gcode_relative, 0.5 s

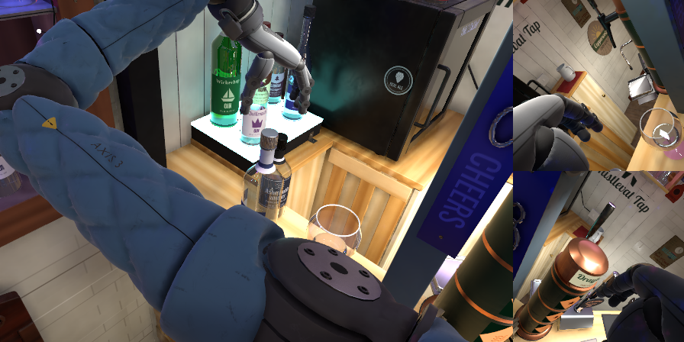R 295 55 1606, 0 0 -100, 100 0 0, 96, tips 17 -13 122, 29 106 124, 6 107 125, -18 107 121. L 344 540 1469, 0 0 -100, -85 53 0, 84, tips 17 3 124, 28 -96 125, 6 -97 125, -17 -96 121. Camera -114 207 1765, 62 48 -62, 66 -74 9

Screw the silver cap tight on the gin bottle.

T1 G91 G1 X-0.1 Y0.0 Z0.0
T2 G91 G1 X-19.5 Y-17.5 Z26.1 A0.1 B-0.1 C9.5 S83.5
